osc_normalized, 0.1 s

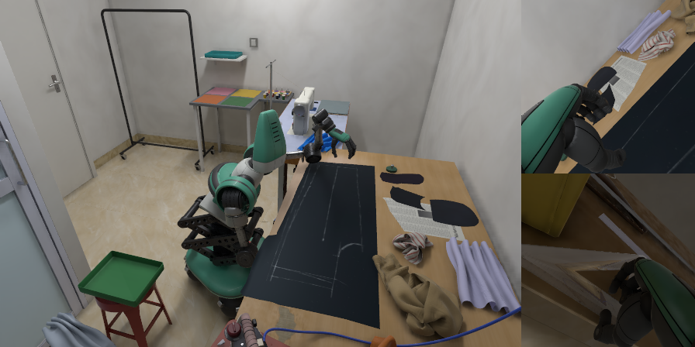R 638 -267 280, 1 0 -100, 100 0 1, 15, tips 16 25 106, 18 65 106, 6 45 64, -10 42 57, -22 41 52. L 604 97 1007, 20 -7 -98, -94 28 -21, 57, tips 15 -10 124, 21 -82 126, 4 -83 125, -13 -83 121, -28 -85 109. Base. Camera 634 -1352 1731, -26 82 -51, 96 29 -1

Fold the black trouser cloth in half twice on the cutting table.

[0.000, 0.000, 0.000, 0.000, 0.000, 0.000, 0.73, 0.001, 0.004, 0.007, -0.003, -0.002, 0.009, 0.000, -0.003, 0.031, 0.000, -0.007, 0.028, 0.002, -0.006, 0.025, 0.000, 0.000, 0.000, 0.000, 0.000, 0.000, -0.18, 0.000, 0.000, 0.000, 0.000, 0.000, 0.000, 0.000, 0.000, 0.000, 0.000, 0.000, 0.000, 0.000, 0.000, 0.000, 0.000, 0.000, 0.000]
